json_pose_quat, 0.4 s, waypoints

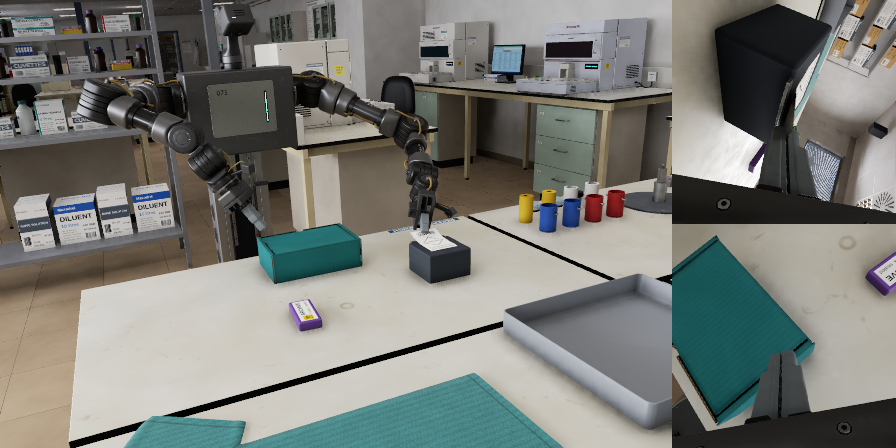R 607 -91 152, 28 51 -81, 87 -50 0, 0. L 717 326 89, 82 -48 -30, 34 0 94, 0. Base. Camera 1954 -398 587, -89 34 -31, 37 93 -6
{"right": {"position": [0.607, -0.091, 0.152], "rotation": [0.155, -0.824, -0.478, -0.263], "gripper": 0.000}, "left": {"position": [0.717, 0.326, 0.089], "rotation": [0.535, 0.662, 0.461, 0.249], "gripper": 0.000}, "base": [0.000, 0.000, 0.000]}

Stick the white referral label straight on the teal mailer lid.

{"right": {"gripper": 0.005}, "left": {"position": [0.714, 0.320, 0.172], "rotation": [0.536, 0.662, 0.461, 0.249]}}
